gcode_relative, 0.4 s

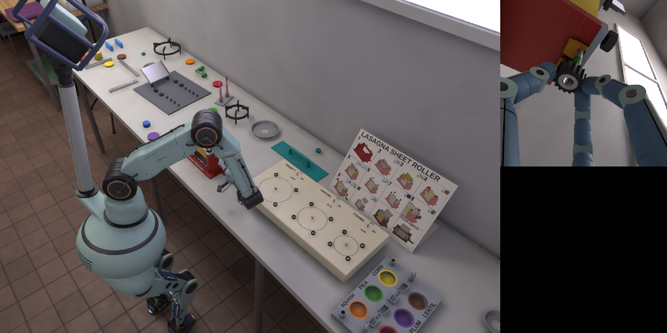R 388 -85 129, 33 94 -1, 1 1 100, 19, tips 0 -39 149, 7 2 145, -6 2 145. Base. Camera -411 -1020 1250, 52 51 -69, 70 -71 0

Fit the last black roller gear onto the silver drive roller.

G91 G1 X0.9 Y4.2 Z2.5 A-3.5 B0.3 C1.1 S4.4
